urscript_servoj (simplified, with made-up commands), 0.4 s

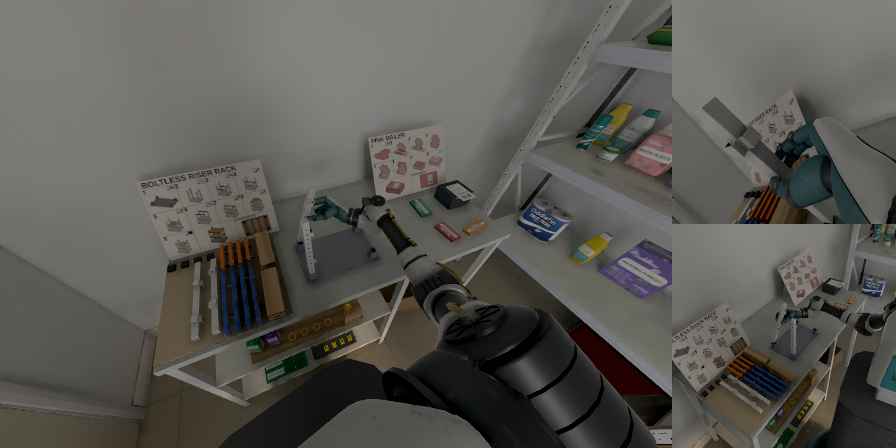R joints 20 33 73 118 -51 -7, 576 -260 203, 20 97 -13, 96 -17 20, 14, tips 15 31 124, 25 60 126, 6 61 125, -10 43 56, -22 42 51. Torso joints 457. Base. Camera 60 -49 712, 59 -37 -71, -53 -85 0
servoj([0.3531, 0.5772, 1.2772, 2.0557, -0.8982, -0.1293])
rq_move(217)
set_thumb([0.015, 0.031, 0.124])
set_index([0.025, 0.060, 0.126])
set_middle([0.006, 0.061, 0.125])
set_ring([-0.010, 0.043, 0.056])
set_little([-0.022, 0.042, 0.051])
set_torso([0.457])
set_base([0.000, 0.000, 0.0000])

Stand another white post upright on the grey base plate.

servoj([0.3436, 0.5706, 1.2667, 2.0728, -0.8824, -0.1329])
rq_move(255)
set_thumb([0.019, 0.054, 0.116])
set_index([0.022, 0.047, 0.121])
set_middle([0.005, 0.051, 0.120])
set_little([-0.021, 0.041, 0.051])
set_base([0.000, 0.000, -0.0004])
